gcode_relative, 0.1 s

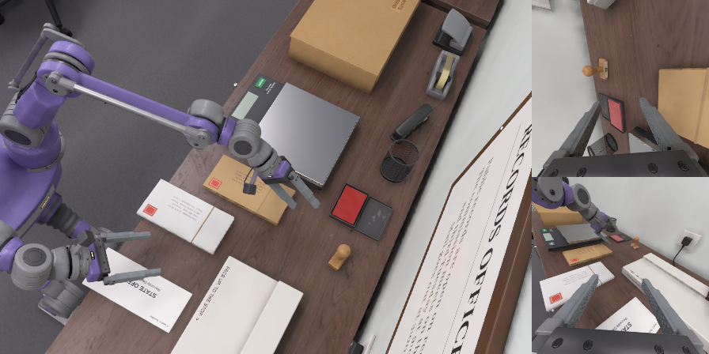R 445 -11 150, 64 66 -40, 74 -67 7, 80. L 678 309 73, 74 0 -67, -67 0 -74, 71. Camera 767 -311 1274, -15 46 -87, 88 46 10

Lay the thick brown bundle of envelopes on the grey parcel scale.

T2 G91 G1 X1.9 Y-0.1 Z-9.6
